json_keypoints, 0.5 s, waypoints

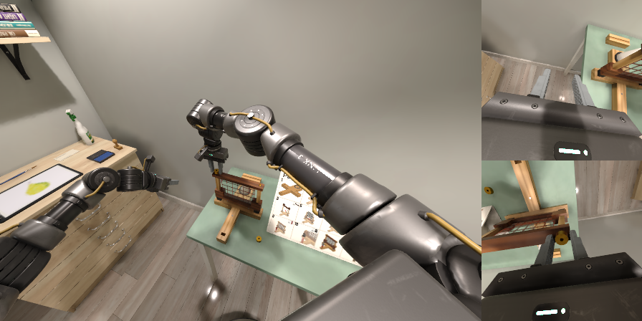R 676 -142 1019, 0 -1 -100, 66 75 -1, 31. L 732 62 979, 51 -51 -70, -71 -71 0, 43. Base. Head -23 39. Camera 129 -33 1521, 71 -30 -63, -39 -92 0
{"right": {"points": [676.1, -141.2, 1138.8, 658.7, -161.1, 1018.9, 692.8, -122.7, 1018.6]}, "left": {"points": [671.3, 122.9, 1062.3, 709.6, 39.7, 978.6, 754.1, 84.2, 978.5]}, "base": [0.0, 0.0, 0.000], "head": [-0.398, 0.683]}

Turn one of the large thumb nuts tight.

{"right": {"points": [675.6, -140.5, 1138.3, 663.5, -164.3, 1018.5, 687.0, -118.6, 1018.1]}, "left": {"points": [671.2, 122.8, 1062.3, 709.5, 39.6, 978.6, 754.1, 84.1, 978.5]}, "base": [0.0, 0.0, 0.001]}
